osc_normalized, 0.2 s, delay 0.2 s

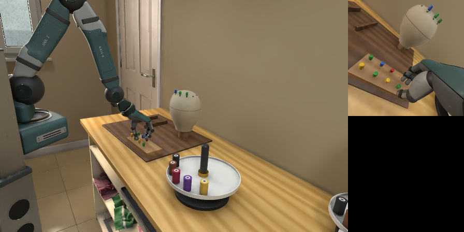R 383 -252 884, -1 0 -100, 77 -64 -1, 24, tips 15 27 124, 24 66 126, 6 66 125. Camera -417 -800 1308, 85 42 -32, 45 -89 3

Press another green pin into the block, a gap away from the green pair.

[0.000, 0.000, 0.000, 0.000, 0.000, 0.000, 0.50, 0.000, 0.000, 0.000, 0.000, 0.000, 0.000, 0.000, 0.000, 0.000]
